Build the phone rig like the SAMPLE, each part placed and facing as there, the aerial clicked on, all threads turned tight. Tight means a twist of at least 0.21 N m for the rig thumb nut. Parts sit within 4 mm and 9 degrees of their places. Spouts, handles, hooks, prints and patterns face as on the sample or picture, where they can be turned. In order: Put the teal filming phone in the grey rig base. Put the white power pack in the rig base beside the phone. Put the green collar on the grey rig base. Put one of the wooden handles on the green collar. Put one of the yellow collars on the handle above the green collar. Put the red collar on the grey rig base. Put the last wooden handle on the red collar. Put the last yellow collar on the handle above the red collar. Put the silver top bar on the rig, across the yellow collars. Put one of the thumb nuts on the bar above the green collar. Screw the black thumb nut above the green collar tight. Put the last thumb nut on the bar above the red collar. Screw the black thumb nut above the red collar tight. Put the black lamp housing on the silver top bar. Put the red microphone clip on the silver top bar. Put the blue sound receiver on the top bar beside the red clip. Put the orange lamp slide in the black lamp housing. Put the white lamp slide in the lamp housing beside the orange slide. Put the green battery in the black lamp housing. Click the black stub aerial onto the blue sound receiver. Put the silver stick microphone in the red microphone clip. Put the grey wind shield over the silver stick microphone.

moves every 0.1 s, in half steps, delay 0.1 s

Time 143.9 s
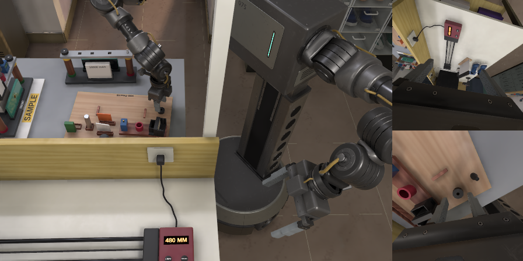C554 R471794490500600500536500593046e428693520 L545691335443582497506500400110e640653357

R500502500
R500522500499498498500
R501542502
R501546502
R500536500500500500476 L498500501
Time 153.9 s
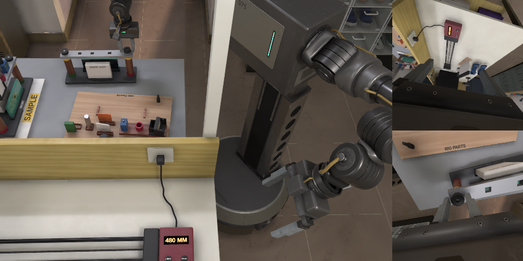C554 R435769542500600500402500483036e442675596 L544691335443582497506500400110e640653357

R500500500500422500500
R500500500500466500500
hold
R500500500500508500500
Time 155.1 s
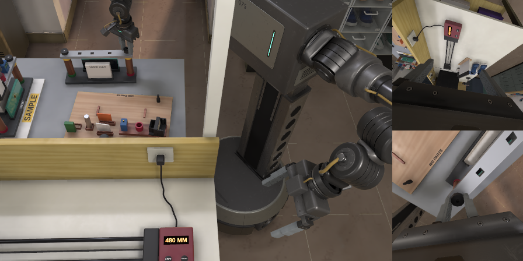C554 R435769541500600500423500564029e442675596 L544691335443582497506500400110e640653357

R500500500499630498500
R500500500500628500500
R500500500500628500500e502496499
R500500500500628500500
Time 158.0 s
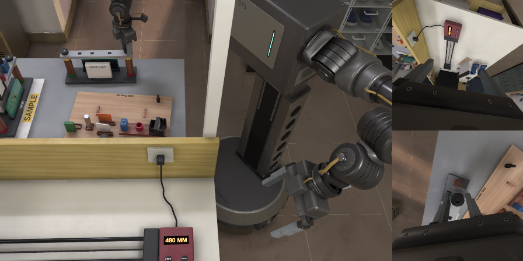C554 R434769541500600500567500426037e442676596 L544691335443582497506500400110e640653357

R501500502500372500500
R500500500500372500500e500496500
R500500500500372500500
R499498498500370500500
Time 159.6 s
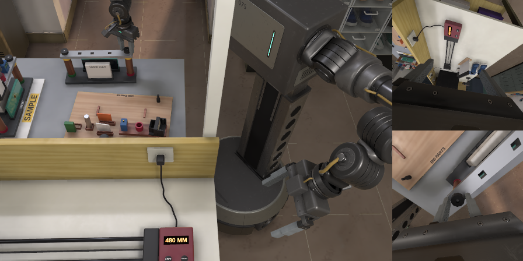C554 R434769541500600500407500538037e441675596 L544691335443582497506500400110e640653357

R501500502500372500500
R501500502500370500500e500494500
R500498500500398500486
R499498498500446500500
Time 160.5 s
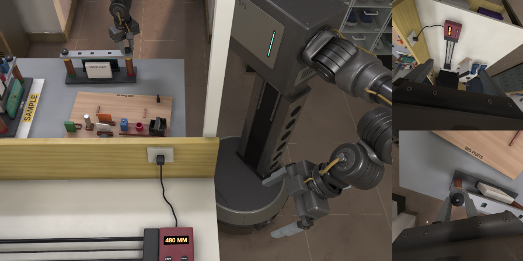C554 R435769541500600500420500440029e441675596 L545691335443582497506500400110e640653357

R500500500500574500490
R500500500500612500500
R500500500500628500500
R500500500500630500500e501498502
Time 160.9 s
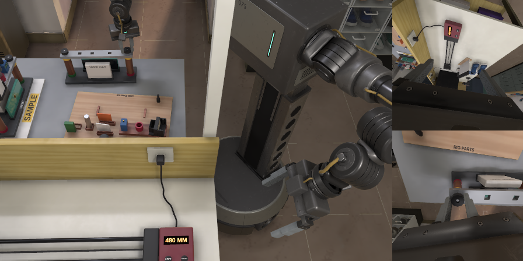C554 R435769541500600500402500479029e441675596 L544691335443582497506500400110e640653357

R500500500500628500500
R500500500500628500500
R500500500500628500500
R500500500500628500500e502498499
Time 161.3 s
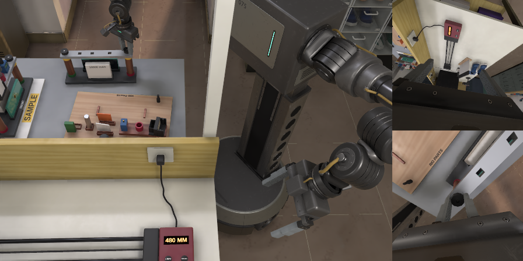C554 R434769541500600500423500564029e442675596 L544691335443582497506500400110e640653357

R500500500500628500500
R500500500500630500500
R500500500500628500500
R500500500500628500500e501496497
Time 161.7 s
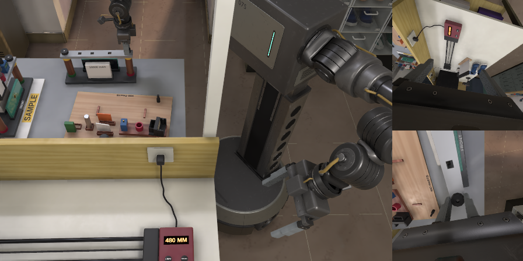C554 R434769541500600500503500600029e442676596 L544691335443582497506500400110e640653357

R500500500500630500500
R500500500500612500500
R500500500500578500500
R500500500500554500500
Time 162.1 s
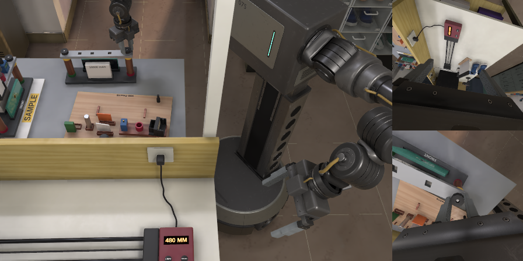C554 R434769541500600500578500563029e442676596 L544691335443582497506500400110e640653357

R500500500500544500500
R500500500500542500500
R500500500500542500500
R500500500500560500500
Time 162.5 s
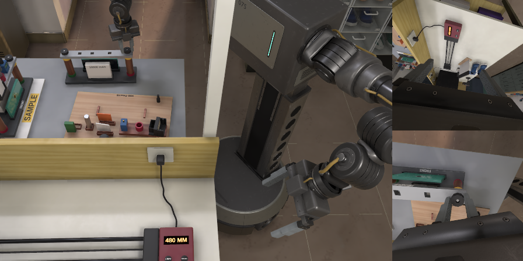C554 R434769541500600500594500533029e442676596 L544691335443582497506500400110e640653357

R500500500499592498500e499496498 Le500500500
R500500500499618498500
R500500500500628500500
R500500500500628500500
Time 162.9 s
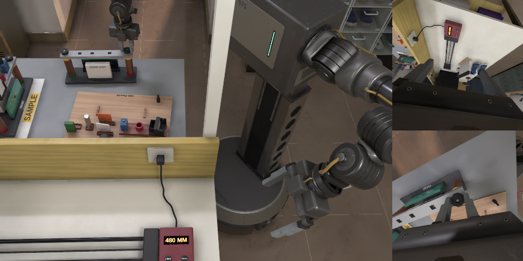C554 R435769541500600500597500475029e442676596 L545691335443582497506500400110e640653357

R500500500499628498500
R500500500500602500500e499496498
R500500500500556500500
hold
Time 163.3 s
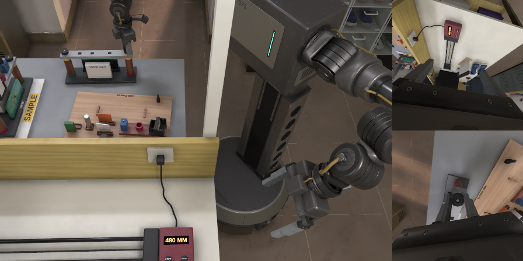C554 R435769541499600500546500411029e442676596 L545691335443582497506500400110e640653357

hold
hold
R500500500500500500510
R500500500500500500507
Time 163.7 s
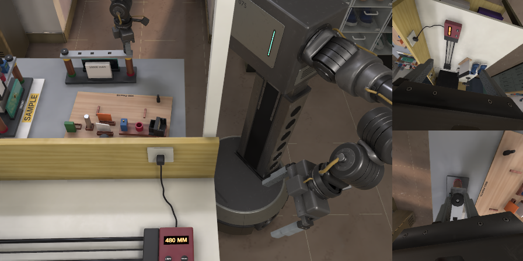C554 R435769541500600500539500408029e442676596 L544691335443582497506500400110e640653357

hold
hold
R500500500500490500500
R500500500500450500500
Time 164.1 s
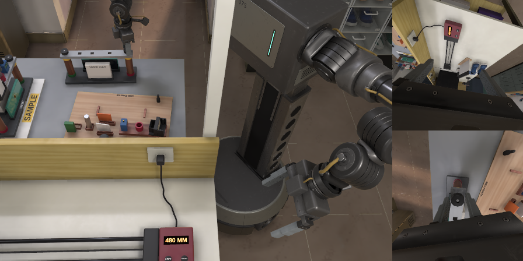C554 R435769541500600500539500408036e442676596 L544691335443582497506500400110e640653357

R500500500500404500500
R500500500500378500500
R500500500500372500500e502496499
R500500500500370500500
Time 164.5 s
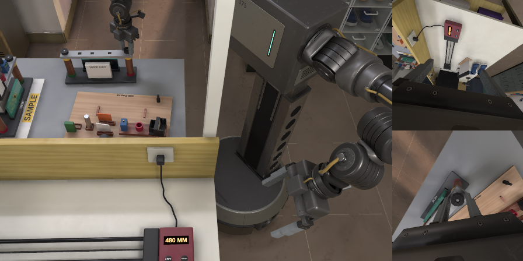C554 R435769541500600500587500452036e442676596 L544691335443582497506500400110e640653357

R500498500500372500500
R501500502500372500500
R500502500500372500500e498496497
R500500500500372500500
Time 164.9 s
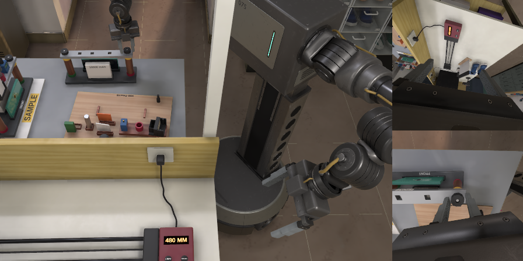C554 R435769541500600500592500538036e442676597 L544691335443582497506500400110e640653357

R499498498500370500500
R501500502500372500500
R500500500498372501500e502498499
R500500500498372501500
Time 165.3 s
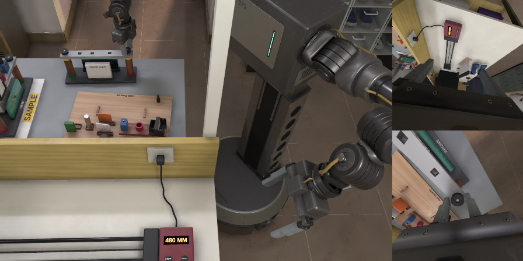C554 R435769541501600500528500596036e442676596 L544691335443582497506500400110e640653357

R500500500500370500500
R501500502500370500500
R500500500500372500500e498494497
R500500500498370501500
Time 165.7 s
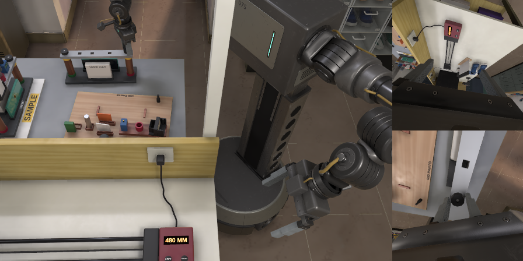C554 R435769541501600500442500581036e442676596 L544691335443582497506500400110e640653357

R499498498498370501500
R501500502500372500500
R500500500500372500500e499496498
R500500500500372500500
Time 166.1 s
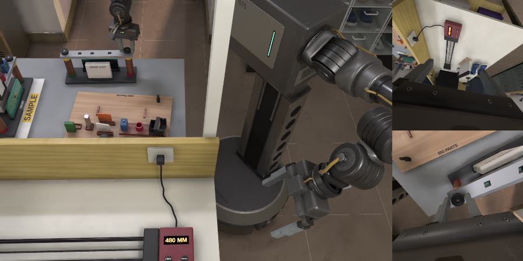C554 R435769541500600500400500505036e442675596 L545691335443582497506500400110e640653357

R500500500500378500487
R500500500500420500500
R500500500500466500500
hold
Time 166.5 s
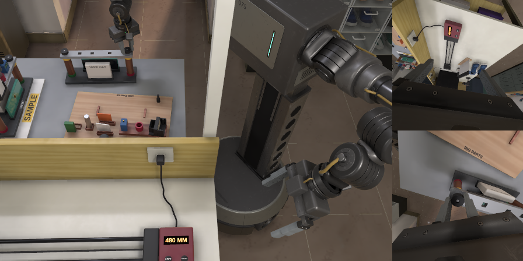C554 R435769541500600500419500441029e441675596 L544691335443582497506500400110e640653357

R500500500500508500500
R500500500500550500491
R500500500500598500500e501498502
R500500500500624500500
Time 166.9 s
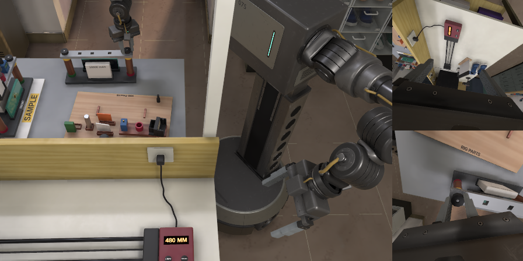C554 R435769541500600500409500459028e441675596 L544691335443582497506500400110e640653357

R500500500500628500500
R500500500500628500500e501498502
R501500502500630500500
R501500502500628500500
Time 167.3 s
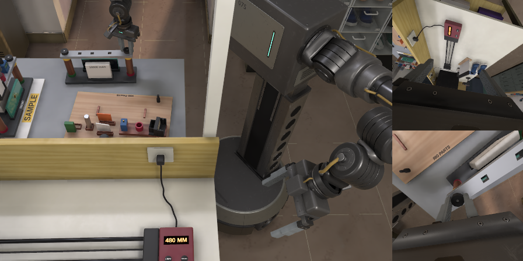C554 R434769541500600500411500545028e442675596 L544691335443582497506500400110e640653357

R501500502500630500500
R500500500500630500500e500498500
R500500500500630500500
R500500500500628500500
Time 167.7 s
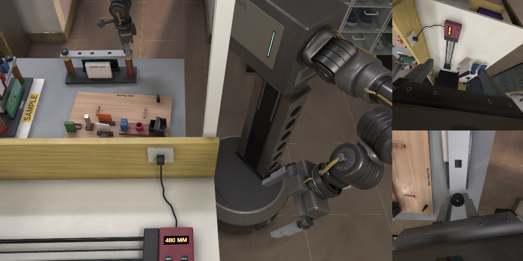C554 R434769541500600500480500598028e442676596 L544691335443582497506500400110e640653357

R502500499499628498500
R502500499499628498500e503500501
R502500499500628500500
R502500499500630500500
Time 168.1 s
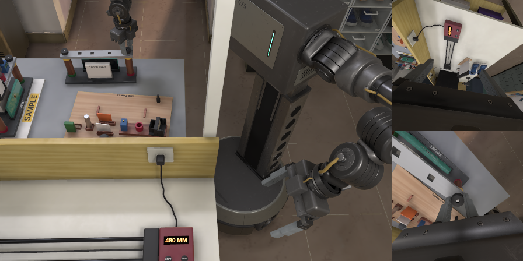C554 R434769541500600499564500577028e442676596 L544691335443582497506500400110e640653357

R502500499500630500500
R500500500499630498500e500496500 Le501500502
R500500500499630498500
R500500500500630500500
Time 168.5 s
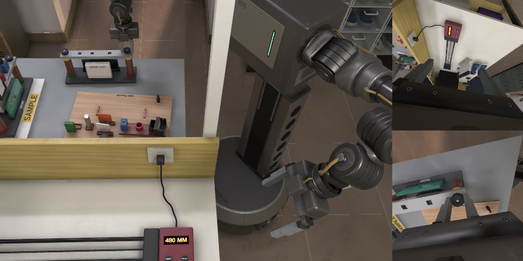C554 R434769541500600499600500497028e442676596 L544692335443582497506500400110e640653357

R500500500500628500500
R500500500500628500500
R500500500500622500500
R500500500499580498500e498496497 Le500500500
